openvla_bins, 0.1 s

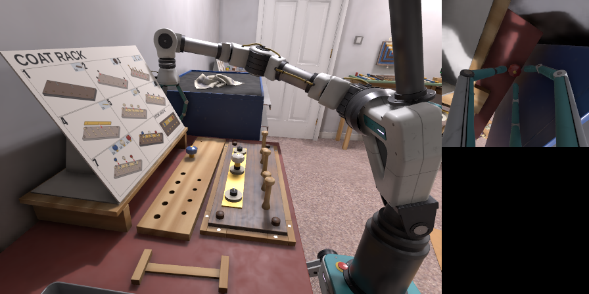R -198 -101 918, -3 91 42, 15 -41 90, 46, tips 0 -30 199, 25 14 200, -25 15 200. Base. Camera 362, 3 -91 -42

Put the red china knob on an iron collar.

128 132 129 128 128 128 67 128 128 128 128 128 128 128 128 128 128 128 128
